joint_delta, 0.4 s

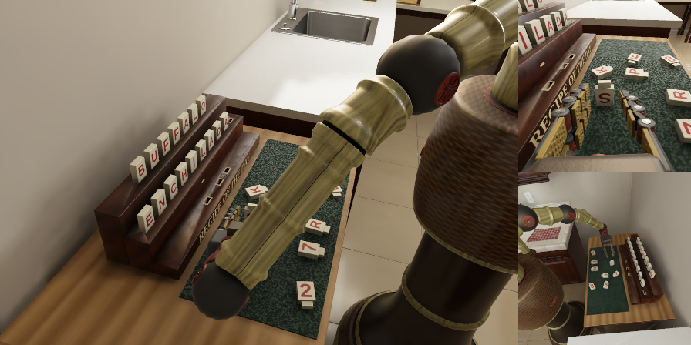R joints -69 82 17 37 -45 99 146, 425 478 68, 43 -83 -36, -88 -47 3, 43. Torso joints 410. Camera 76 970 645, 45 -67 -60, -81 -59 5

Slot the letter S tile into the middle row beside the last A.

R496509506498482490520500
